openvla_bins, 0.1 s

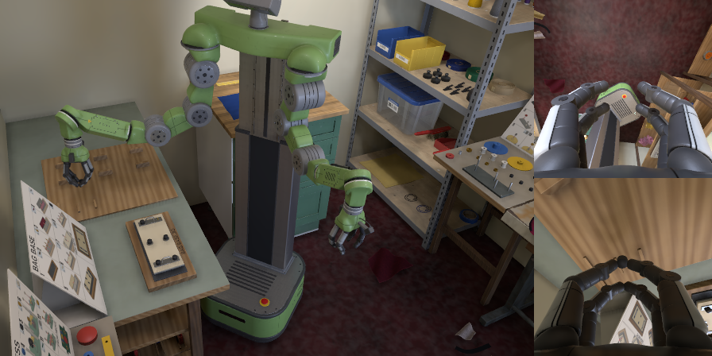R -702 14 1773, -4 89 46, 100 0 9, 11, tips 19 -14 146, 18 13 146, -18 8 144, -18 -5 144. L 256 216 1539, -4 80 60, -83 31 -47, 40, tips 18 28 147, 18 -28 146, -18 -28 146, -18 28 146. Base. Camera 2031, 4 -80 -60

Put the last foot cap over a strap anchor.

139 133 122 129 117 119 0 128 128 128 128 128 128 128 128 128 128 128 128 128 128 128 128 128 128 80 128 128 128 128 128 128 128 128 128 128 128 128 128 128 128
